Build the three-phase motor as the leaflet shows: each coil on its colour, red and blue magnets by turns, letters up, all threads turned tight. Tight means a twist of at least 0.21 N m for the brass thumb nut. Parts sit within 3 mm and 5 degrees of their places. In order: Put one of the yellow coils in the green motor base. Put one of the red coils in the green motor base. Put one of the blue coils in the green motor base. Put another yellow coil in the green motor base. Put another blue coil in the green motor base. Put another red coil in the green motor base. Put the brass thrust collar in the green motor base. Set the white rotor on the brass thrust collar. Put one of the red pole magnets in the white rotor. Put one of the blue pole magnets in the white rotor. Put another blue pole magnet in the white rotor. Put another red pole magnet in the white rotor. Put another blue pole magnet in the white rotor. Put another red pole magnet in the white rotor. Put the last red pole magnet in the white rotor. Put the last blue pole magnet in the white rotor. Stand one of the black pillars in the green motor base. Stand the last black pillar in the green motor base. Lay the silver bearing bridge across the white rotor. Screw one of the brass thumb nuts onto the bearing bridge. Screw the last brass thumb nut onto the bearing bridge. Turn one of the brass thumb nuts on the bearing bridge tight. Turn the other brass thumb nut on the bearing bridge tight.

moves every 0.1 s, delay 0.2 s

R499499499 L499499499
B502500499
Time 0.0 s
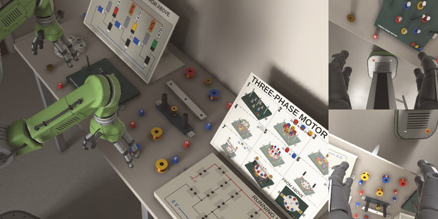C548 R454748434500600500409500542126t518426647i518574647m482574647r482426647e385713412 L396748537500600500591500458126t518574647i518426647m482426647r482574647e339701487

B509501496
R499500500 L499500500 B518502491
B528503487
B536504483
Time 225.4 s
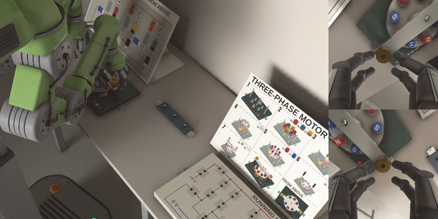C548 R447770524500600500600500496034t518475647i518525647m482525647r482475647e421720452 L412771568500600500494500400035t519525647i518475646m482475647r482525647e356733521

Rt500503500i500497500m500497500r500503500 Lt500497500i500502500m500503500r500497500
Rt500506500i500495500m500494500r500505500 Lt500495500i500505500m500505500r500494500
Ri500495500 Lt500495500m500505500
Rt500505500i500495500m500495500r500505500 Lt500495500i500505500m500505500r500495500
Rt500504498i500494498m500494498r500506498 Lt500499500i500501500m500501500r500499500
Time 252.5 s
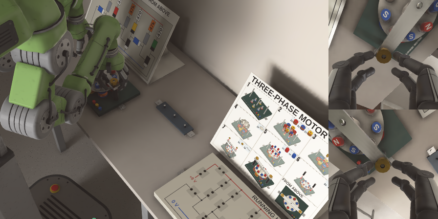C548 R447771524500600500600500495034t518475647i518525646m482525646r482475646e421719452 L413771569500600500467500406034t518525647i518475646m482476646r482525647e357734522

Rt499500500i500495500m500495500r500504500 Lt500499499i500505500m500504500r500494499
Ri500500499r500504500 Li500505500m500504500r500494499
Ri500501500m500495500r500504500 Li500499500m500504500r500495500
Rt501500500i500501500m500495500r500504500 Li500499500m500504500r500496500
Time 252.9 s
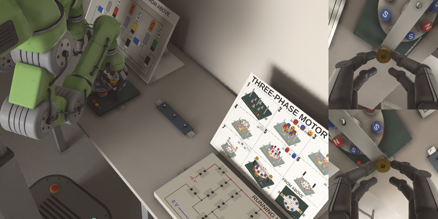C548 R447771524500600500600500495026t518479647i518521647m482519646r482480646e421719452 L413771569500600500466500406025t518521647i518480647m482480646r482518647e357734522

Rm500495500r500504500 Lt500500501m500504500r500496500
Rm500495500r500504500 Lm500504500r500495500
Rm500495500r500504500 Lm500504500
Rm500495500r500504500 Lt500500499m500504500r500495500
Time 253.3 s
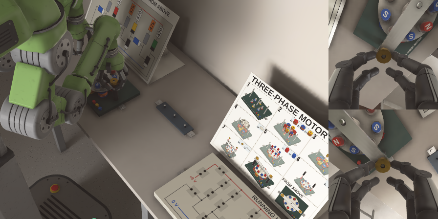C548 R447771524500600500600500494028t519478647i518522647m482513646r482485646e421719452 L413772569500600500466500406026t518521647i518479647m482485646r482512646e357734522

Rm500495500r500504500 Lm500504500r500495500
Rm500495500r500504500 Lm500504500r500495500
Rm500496500r500504500 Lm500505500
Rr500505500 Lm500505500
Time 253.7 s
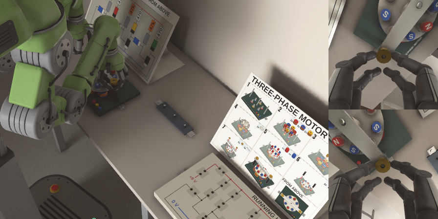C548 R447771524500600500600500494028t519478647i518522647m482508647r482489646e421719452 L413772569500600500466500406026t518522646i518479647m482490646r482507647e357734522

Rr500505500 Lm500505500
Rt500505498i500492498m500493497r500506497 Lt500491497i500514495m500512494r500486493
Rt500515495i500479492m500479489r500519490 Lt500498500i500503499m500503499r500498499
Rt500523490i500468485m500469480r500529481 Li500504499m500505498r500495498
Lt500489497i500517494m500519491r500482491
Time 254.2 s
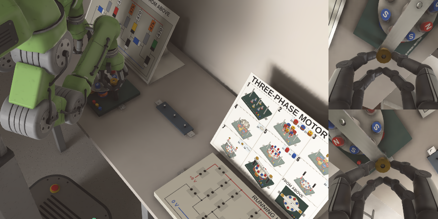C548 R447771524500600500600500494024t519480646i518520646m482505647r482493646e421719452 L413772569500600500466500406023t518520646i518481646m482493647r482505647e357734522

Rt499522490i500469485m500470480r500529481 Lt500479491i500529486m500531481r500470481
Lt500476488i500534482m500535476r500466476
R498499498501506500500t499522490i500468484m500469479r500530481 L500499499500505499500t500476489i500534482r500465477
R496499498501517500500t500524489i500466482m500467477r500532479 L500498501500516499500r500466477
R494499499500529500500 L501498503500528499500
R493499501500540500500 L503499504500538500500
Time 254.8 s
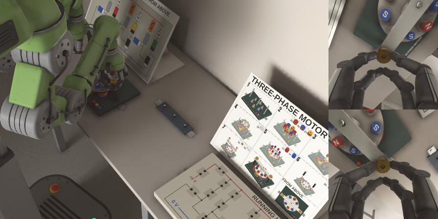C548 R447771524500600500600500491022t518481646i518519646m482504646r482494646e421720452 L413772569500600500464500407020t518519646i518482646m482495646r482504646e357734522

R493499503500548500500 L504498504500544500500
R493499504500553500500 L506498504500548500500
R494499505500555500500 L507499503500551499500
R495499506501556500500 L507498501501552499500
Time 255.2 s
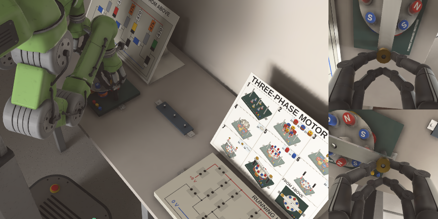C548 R444771525500600500581500441021t518482646i518519646m482504646r482494646e421723453 L414772571500600500423500436020t518519646i518482646m482495646r482504646e358731523

R497499507501555500500 L507498500501551499500
R499499508500556500500 L507499499501552500500
R500499508500556500500 L507499497500552500500
R502499507500556500500 L506499496500552500500
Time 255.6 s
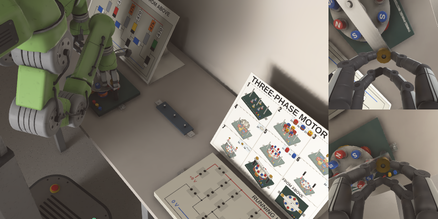C548 R443771527500600501524500403021t518482646i518519646m482504646r482494646e422727455 L417772572501600500400501495020t518519646i518482646m482495646r482504646e360729524

R503499507500555500500 L506499495500551500500
R505499506500556500500 L505498494500551500500
R506499504501556500500 L503498493500552499500e498487497
R507499503500556500500 L502498492500552499500e497487496
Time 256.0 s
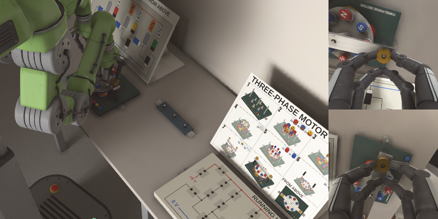C548 R443771531500600500439500421021t518482646i518519646m482504646r482494646e423731460 L420772570500600500430500571020t518519646i518482646m482495646r482504646e361725524

R507499501500555500500 L501498492501551499500e497490496
R508499500500555500500 L500499492501551500500e497492496
R508499498500556500500 L498498492501552500500
R507499497500556500500t500517493i499474488m500474484r500525486 L497498492500552500500
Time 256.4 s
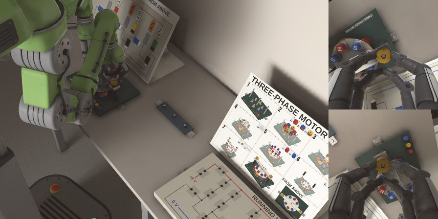C548 R447771533500600500401500489021t518482646i518519646m482504646r482494646e424734463 L421772567501600500496500600020t519518646i518482646m482495646r482504646e360721522

R506499495500556500500t501513495i499479491m500479488r500520489 L496499493500552500500
R506499494500556500500t501510497i499485495m500484492r500515493 L494499494500552500500
R504499493500554500500t501513496i499482493m500480490r500518491 L494498495501550500500e494498496
R503500492500552500500t501516494i499478491m500477487r500522488 L493498496501548500500e495502496
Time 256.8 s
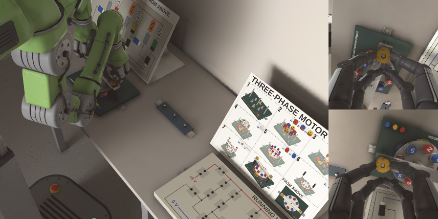C548 R449771532500600501418500557021t518482646i518518646m482504646r482494646e425737464 L421772565500600500558500581020t519518646i518482646m482495646r482504646e358718520

R501500492500546500500t501519492i499474488m500474484r500525485 L494499498500543500500e496503497
R500500494500537500500t501521490i498471486m500471481r500528483 L495499499500535500500
R500500496500525500500t501524489i498468484m500468478r500531480 L496498499500524500500
R502499497500512500500t500524489i498467483m500467477r500532479
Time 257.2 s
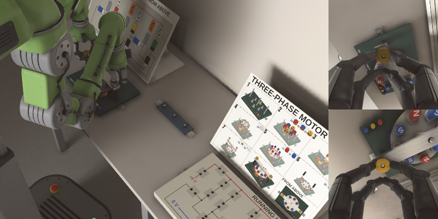C548 R451771529500600501486500599022t518481647i518519646m482504646r482494646e425737462 L418772563500600500598500518020t519518646i518482646m482495646r482504646e355718518

Ri498468483 L500499499500504500500
R504499499i498467483
Ri498467483
R504499498500506499500i498468483 L500499499501506500500
